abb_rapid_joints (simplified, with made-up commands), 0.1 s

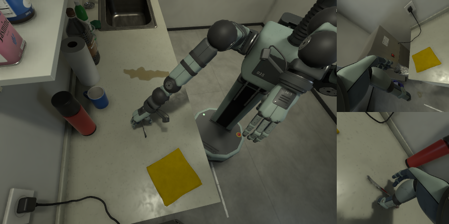R joints 125 1 -20 91 1 -5 31, 585 -381 41, -3 3 -100, 77 -63 -4, 54, tips 15 3 105, 15 82 105, 4 57 99, -8 34 56. L joints 157 -9 51 71 56 -42 -8, 515 -30 373, 0 0 -100, -100 0 0, 81, tips 13 10 103, 18 -89 104, 3 -89 105, -11 -90 102. Torso joints 756. Camera 822 -136 755, -44 -22 -87, -55 83 7
T_ROB_R: MoveAbsJ [125.0,1.3,-20.4,90.7,0.8,-4.9,30.6], v10, fine, tool0;
T_ROB_R: g_MoveTo 53.9;
T_ROB_R: Set_thumb [14.8,2.7,104.5];
T_ROB_R: Set_index [15.1,81.9,105.5];
T_ROB_R: Set_middle [3.5,56.5,99.4];
T_ROB_R: Set_ring [-8.4,33.6,55.6];
T_ROB_L: MoveAbsJ [157.3,-8.7,50.8,71.5,56.4,-41.6,-7.8], v10, fine, tool0;
T_ROB_L: g_MoveTo 80.6;
T_ROB_L: Set_thumb [12.6,10.3,103.3];
T_ROB_L: Set_index [17.8,-89.0,104.3];
T_ROB_L: Set_middle [3.4,-89.5,105.3];
T_ROB_L: Set_ring [-10.6,-90.1,102.1];
Set_torso [756.3];

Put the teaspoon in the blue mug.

T_ROB_R: g_MoveTo 80.6;
T_ROB_R: Set_thumb [12.8,-9.3,103.5];
T_ROB_R: Set_index [20.1,87.9,104.5];
T_ROB_R: Set_middle [5.5,88.5,105.4];
T_ROB_R: Set_ring [-8.4,33.6,55.0];
